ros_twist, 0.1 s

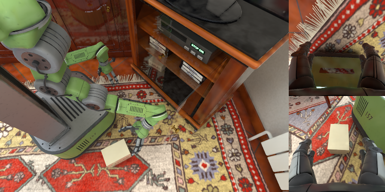R 113 -418 203, -72 22 -66, 29 96 0, 126, tips 18 -74 147, 18 74 147, -18 74 147, -18 -74 147. L 332 6 194, -6 0 -100, 3 -100 0, 126, tips 18 74 147, 18 -74 147, -18 -74 147, -18 74 147. Camera 22 -642 1067, 37 35 -86, 67 -74 -2

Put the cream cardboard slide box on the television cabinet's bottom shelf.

right_twist: {linear: {x: 0.000, y: 0.000, z: -0.060}, angular: {x: 0.00, y: 0.00, z: 0.00}}
right_gripper: {position: 0.126}
right_thumb: {thumb_x: 0.000, thumb_y: 0.000, thumb_z: 0.000}
right_index: {index_x: 0.000, index_y: 0.000, index_z: 0.000}
right_middle: {middle_x: 0.000, middle_y: 0.000, middle_z: 0.000}
right_ring: {ring_x: 0.000, ring_y: 0.000, ring_z: 0.000}
left_twist: {linear: {x: 0.000, y: 0.000, z: -0.060}, angular: {x: 0.00, y: 0.00, z: 0.00}}
left_gripper: {position: 0.126}
left_thumb: {thumb_x: 0.000, thumb_y: 0.000, thumb_z: 0.000}
left_index: {index_x: 0.000, index_y: 0.000, index_z: 0.000}
left_middle: {middle_x: 0.000, middle_y: 0.000, middle_z: 0.000}
left_ring: {ring_x: 0.000, ring_y: 0.000, ring_z: 0.000}
